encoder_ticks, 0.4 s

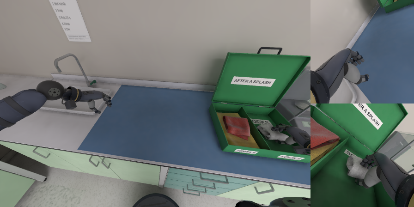R joints 22 103 -82 81 83 30 27, 371 -724 943, 41 -13 -90, 86 -26 43, 48, tips 15 15 124, 21 79 126, 4 79 125, -13 79 121, -28 81 110. L joints 78 65 -76 105 95 -50 -13, 551 229 1075, 9 -11 -99, -65 75 -14, 45, tips 15 -17 124, 21 -77 125, 4 -77 126, -13 -78 122, -28 -80 109. Torso joints 760. Base. Head -6 43. Camera 133 -8 1477, 73 -7 -68, -10 -100 0
2299,3223,1118,2967,2995,2390,2352,48,15,15,124,21,79,126,4,79,125,-13,79,121,-28,81,110,2937,2789,1181,3239,3134,1477,1899,45,15,-17,124,21,-77,125,4,-77,126,-13,-78,122,-28,-80,109,760,0,0,2048,1983,2537

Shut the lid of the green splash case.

2300,3240,1106,2987,3008,2404,2342,65,15,7,124,21,87,126,4,87,125,-13,87,121,-28,89,110,2937,2789,1181,3239,3134,1477,1899,46,15,-17,124,21,-77,125,4,-77,126,-13,-77,122,-28,-79,109,760,0,0,2048,1983,2537
